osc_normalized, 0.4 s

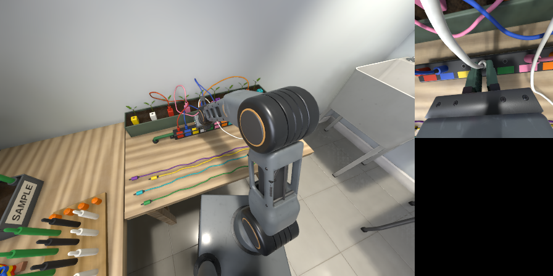R 517 203 60, 47 19 -86, 37 -93 0, 13. Base. Head 1 53. Camera 14 168 602, 60 1 -80, 2 -100 0

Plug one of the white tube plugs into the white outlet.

[-0.001, 0.000, 0.022, 0.003, -0.014, 0.002, 0.32, 0.000, 0.000, 0.000, 0.000, 0.000]
